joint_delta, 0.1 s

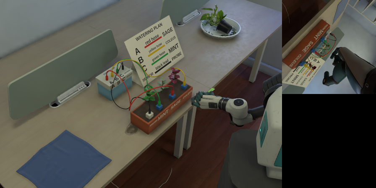R joints -47 38 134 -58 -51 2, 294 -396 214, 44 -88 -15, 87 46 -16, 32, tips 16 14 108, 15 79 109, 7 44 74, -10 40 66, -22 39 59. Torso joints 353. Base. Camera 334 814 1296, 16 -72 -68, -98 -21 0

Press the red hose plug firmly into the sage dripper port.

R506507494508500502501t500500500i500500500m500500500r500500500l500500500 B468518501
